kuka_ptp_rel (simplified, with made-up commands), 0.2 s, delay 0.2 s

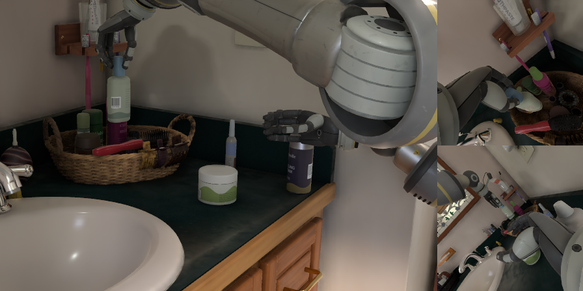R joints 21 16 -24 123 -129 33 -120, 529 44 1016, 4 100 -2, 100 -4 6, 49, tips 13 9 105, 17 70 105, 3 70 105, -11 70 102, -23 72 92. L joints 122 14 -122 38 90 -66 61, 837 222 1090, 0 0 -100, -82 -57 0, 14, tips 13 -26 104, 18 -53 105, 3 -51 105, -11 -47 102, -23 -49 92. Torso joints 215. Camera -510 802 1318, 82 -50 -26, -51 -86 4

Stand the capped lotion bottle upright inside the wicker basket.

R: PTP_REL {A1 0.06, A2 0.16, A3 0.03, A4 -0.14, A5 0.29, A6 -0.14, A7 -0.09}
R: GRIP(49.0)
L: PTP_REL {A1 -0.39, A2 -0.57, A3 0.10, A4 -1.18, A5 0.14, A6 -0.04, A7 -0.57}
L: GRIP(0.0)
